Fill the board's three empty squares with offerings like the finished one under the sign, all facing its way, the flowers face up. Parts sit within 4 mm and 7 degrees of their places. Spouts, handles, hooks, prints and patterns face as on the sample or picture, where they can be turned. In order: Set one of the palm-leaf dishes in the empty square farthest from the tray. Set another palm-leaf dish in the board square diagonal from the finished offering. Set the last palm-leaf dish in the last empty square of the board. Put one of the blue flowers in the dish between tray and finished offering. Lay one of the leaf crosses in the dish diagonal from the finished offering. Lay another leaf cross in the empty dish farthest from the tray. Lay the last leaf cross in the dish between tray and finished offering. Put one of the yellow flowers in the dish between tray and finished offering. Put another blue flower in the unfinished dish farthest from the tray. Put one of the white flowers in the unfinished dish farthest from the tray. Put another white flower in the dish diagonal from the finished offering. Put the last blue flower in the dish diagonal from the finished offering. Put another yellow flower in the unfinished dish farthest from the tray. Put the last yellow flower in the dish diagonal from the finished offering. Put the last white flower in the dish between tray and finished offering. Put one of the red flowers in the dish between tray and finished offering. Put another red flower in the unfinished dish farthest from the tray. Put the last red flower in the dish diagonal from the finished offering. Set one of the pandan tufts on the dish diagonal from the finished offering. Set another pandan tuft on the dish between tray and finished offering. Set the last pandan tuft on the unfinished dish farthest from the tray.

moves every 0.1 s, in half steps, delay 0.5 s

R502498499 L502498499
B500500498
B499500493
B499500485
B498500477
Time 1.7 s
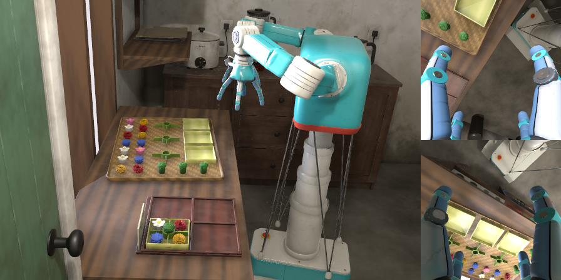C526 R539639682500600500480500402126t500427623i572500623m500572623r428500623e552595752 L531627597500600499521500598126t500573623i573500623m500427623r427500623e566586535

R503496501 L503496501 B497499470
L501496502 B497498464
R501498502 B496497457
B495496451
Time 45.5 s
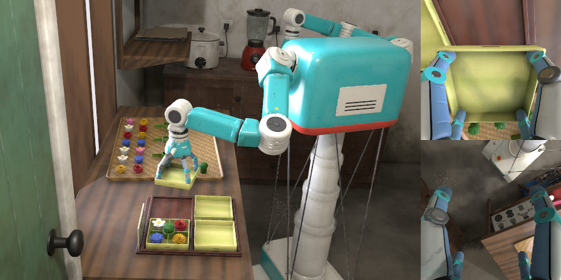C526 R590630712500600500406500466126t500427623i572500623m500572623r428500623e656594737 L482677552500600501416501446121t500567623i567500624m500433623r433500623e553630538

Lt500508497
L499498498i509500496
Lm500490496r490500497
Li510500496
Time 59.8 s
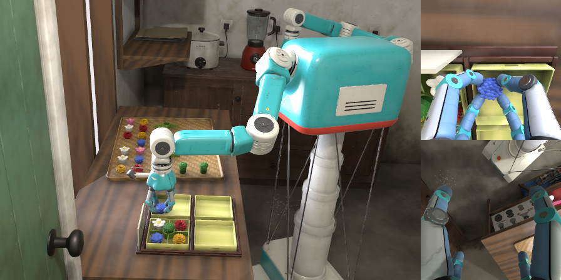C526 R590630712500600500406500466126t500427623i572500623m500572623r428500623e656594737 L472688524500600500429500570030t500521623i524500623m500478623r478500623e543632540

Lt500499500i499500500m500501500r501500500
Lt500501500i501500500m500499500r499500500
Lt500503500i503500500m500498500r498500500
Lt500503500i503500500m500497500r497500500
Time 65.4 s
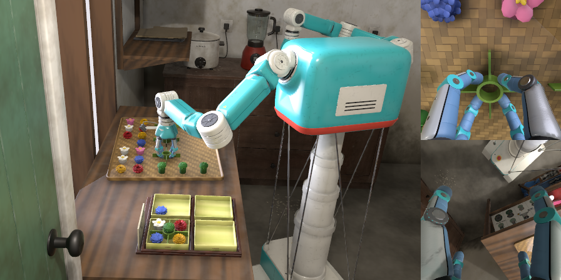C526 R590630712500600500406500466126t500427623i572500623m500572623r428500623e656594737 L467694620499600500424500565033t500522624i524500624m500475624r478500624e510640562

L539468423500502500500
L547486405
L552494401502502499500
L551498403500502500500
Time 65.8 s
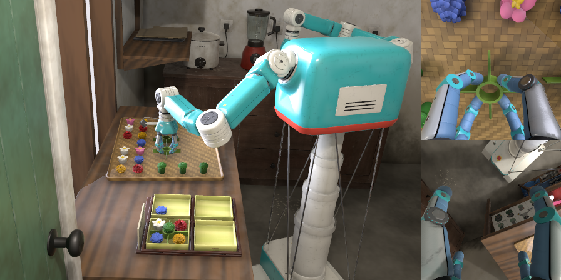C526 R590630712500600500406500466126t500427623i572500623m500572623r428500623e656594737 L467688620499600500424500565031t500521623i523500623m500476623r478500623e509637561

L550500402500502500500e602492458
L548500402500502500500e609512475
L550500402500504500500e611520487
L550500402e606518499
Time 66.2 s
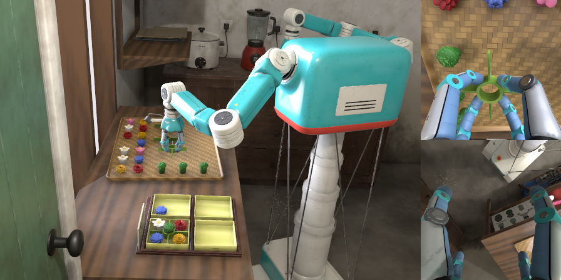C526 R590630712500600500406500466126t500427623i572500623m500572623r428500623e656594737 L475680605499600500425499566031t500521623i523500623m500476623r478500623e521633549

L551500403e599514504
L551500403497502499500e594516512
L550500402497504499500e582516518
L550500402e573508518
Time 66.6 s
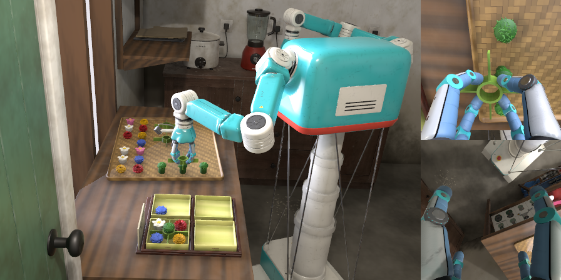C526 R590630712500600500406500466126t500427623i572500623m500572623r428500623e656594737 L486680584499600501426499567031t500521623i523500623m500476623r478500623e544631540

L550500402500502500500i493499497m501507497r506499498e563504517
L547502410e550506517
L541506420498502501500e535514520
L531510439e521516518
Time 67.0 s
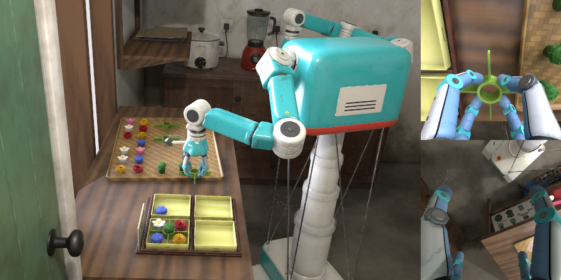C526 R590630712500600500406500466126t500427623i572500623m500572623r428500623e656594737 L497680562500600501427499569031t500520623i523500623m500477623r478500623e566635540

L522512459500502500500e513508511
L512510476t500497498i495499498m501505498r505499498
Lt500497499m501505499r504499499
Li495499499m501505499r504499499
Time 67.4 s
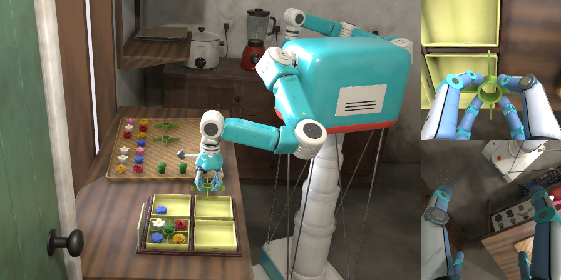C526 R590630712500600500406500466126t500427623i572500623m500572623r428500623e656594737 L508681541500600501428499570030t500520623i523500623m500477623r478500623e580636544

Li495499499m501505499r504499499
Li495499498m501505498
hold
L500500500
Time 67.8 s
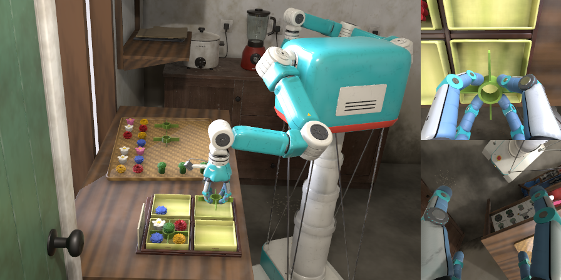C526 R590630712500600500406500466126t500427623i572500623m500572623r428500623e656594737 L513683531499600501429499570030t500520623i522500622m500477623r478500623e584638547

L496504502
L491508505500502500500
L491508505500504500500
L495510503
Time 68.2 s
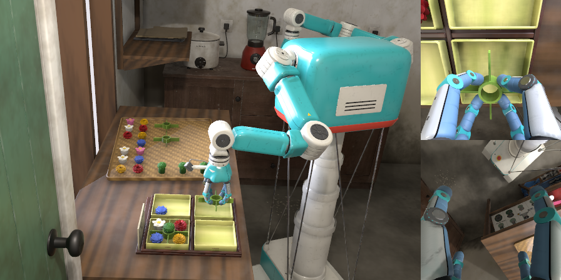C526 R590630712500600500406500466126t500427623i572500623m500572623r428500623e656594737 L513683531500600500429499570030t500520623i522500623m500477623r478500623e584638547

L498518501
L500524500
L503524501
L505518502
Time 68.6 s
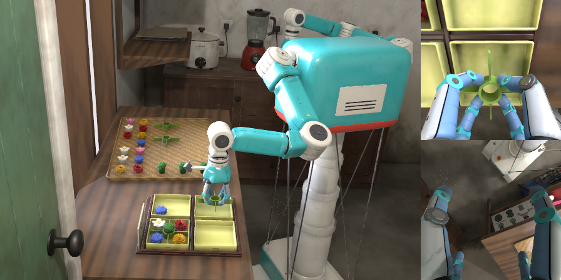C526 R590630712500600500406500466126t500427623i572500623m500572623r428500623e656594737 L513685531500600500429499571030t500520623i522500622m500477623r478500623e583639547

L505508502
L503502501
hold
hold
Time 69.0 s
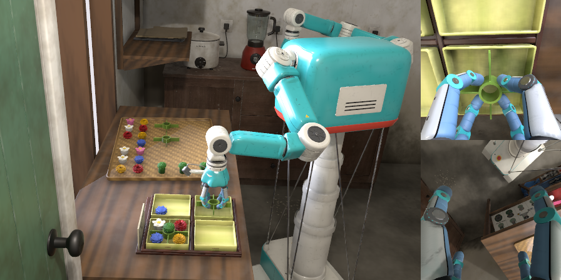C526 R590630712500600500406500466126t500427623i572500623m500572623r428500623e656594737 L512689532500600500430500572030t500520623i522500622m500477623r478500623e582640548

Lt500498499i497499499m500503499r503499499
Lt500499500i499500500m500501500r501500500
Lt500501500i501500500m500499500r499500500
Lt500502500i502500500m500498500r498500500
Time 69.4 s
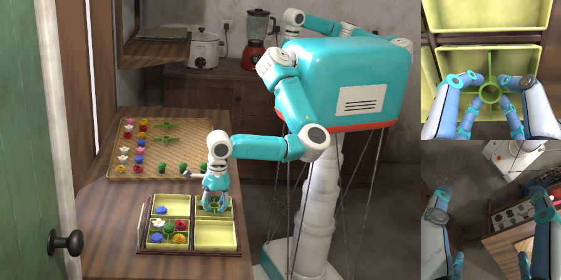C526 R590630712500600500406500466126t500427623i572500623m500572623r428500623e656594737 L513692532500600500430499572030t500520623i522500622m500477623r479500623e583641549

Lt500504500i503500500m500497500r496500500
Lt500505500i504500500m500496500r495500500
Lt500507500i506500500m500494500r494500500
Li504500500m500496500
hold
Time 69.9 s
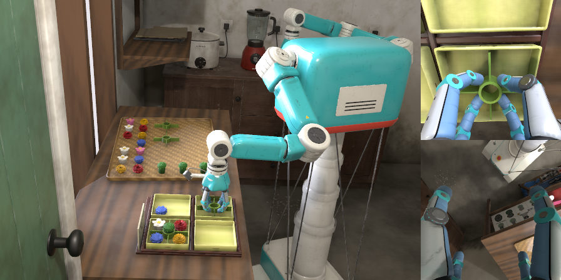C526 R590630712500600500406500466126t500427623i572500623m500572623r428500623e656594737 L513692532500600500430499572032t500522623i523500623m500476623r478500623e583641549

hold
L500494500r499500500
L500476500
L497458504e498490492
L489454531e493498495
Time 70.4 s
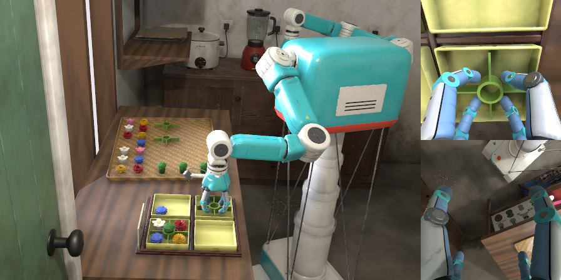C526 R590630712500600500406500466126t500427623i572500623m500572623r428500623e656594737 L513692532500600500430500572044t500528623i528500623m500471623r472500623e583641549

L479462563e483506498
L471476587500498500500e474518502
L469488600e463528508
L468494603e454534511
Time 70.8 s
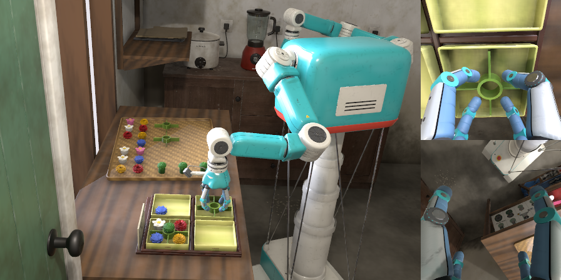C526 R590630712500600500406500466126t500427623i572500623m500572623r428500623e656594737 L513688532500600500430500572046t500530623i529500623m500470623r470500623e583640548

L466496604502498499500e444532509
L466496604e438516498
L465496606500498500500e430502491
L465496606500498500500e419488484
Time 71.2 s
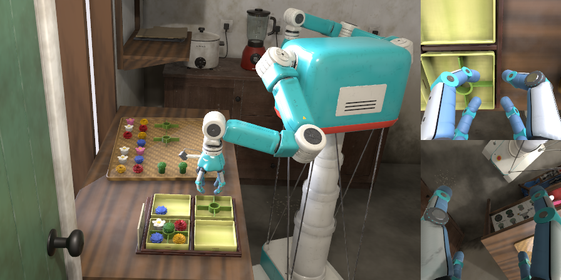C526 R590630712500600500406500466126t500427623i572500623m500572623r428500623e656594737 L508682547499600500430500571046t500530623i529500623m500470623r470500623e580641548

L466496604e408478483
L468498603502496499500e397474489
L466498604e386470499
L466496604e381468510
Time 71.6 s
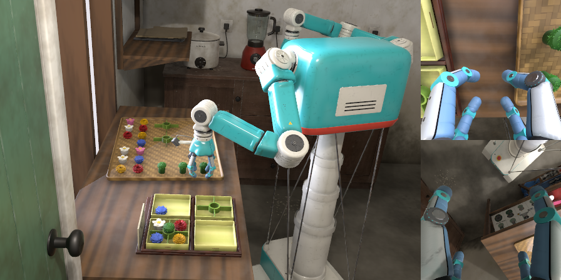C526 R590630712500600500406500466126t500427623i572500623m500572623r428500623e656594737 L500681570500600500429500570046t500530623i529500623m500470623r470500623e568647549

L466496604502498499500e382476528
L466496604502496499500e383476543
L467496605e385468551
L468496603500498500500e397482567
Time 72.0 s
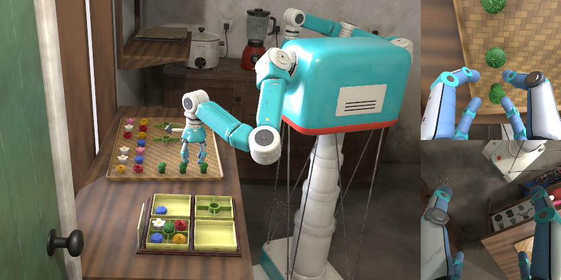C526 R590630712500600500406500466126t500427623i572500623m500572623r428500623e656594737 L492681593500600500428500569046t500530623i529500623m500470623r470500623e548643546

L466496604500498500500e413500579
L465496606e416490585
L467496605502498499500e424486587
L468496603e440500592
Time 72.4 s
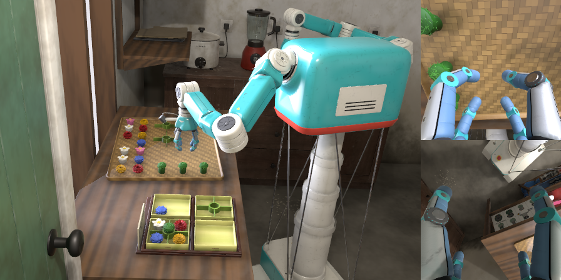C526 R590630712500600500406500466126t500427623i572500623m500572623r428500623e656594737 L485681616500600500427500568046t500530623i529500623m500470623r470500623e522637552

L468496603501498502500e454510598
L466496604501498502500e462512604
L464494604e470512606
L466494604502498499500e478512609
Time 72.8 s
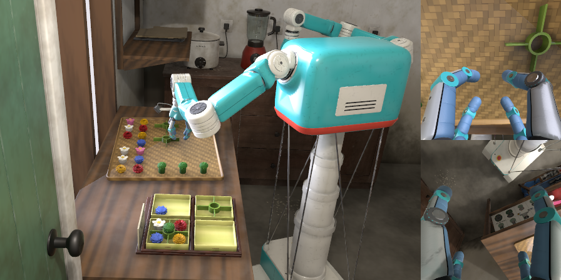C526 R590630712500600500406500466126t500427623i572500623m500572623r428500623e656594737 L477681640500600500426500567046t500530623i529500623m500470623r470500623e500634568

L468494603e487508608
L471496592501498502500
L476496578
L483496558
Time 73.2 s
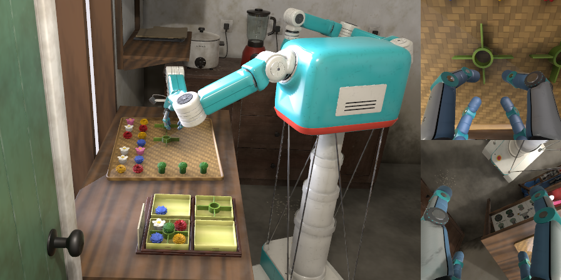C526 R590630712500600500406500466126t500427623i572500623m500572623r428500623e656594737 L470681662500600500425500566046t500530623i529500623m500470623r470500623e489635590

L489496540
L494496519
hold
hold
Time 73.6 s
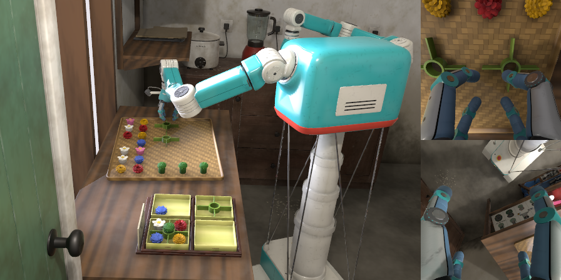C526 R590630713500600500406500466126t500427623i572500623m500572623r428500623e656594737 L463681683500600499424500565046t500530623i529500623m500470623r470500623e486636613

hold
L500520496
L499542494
L502550495
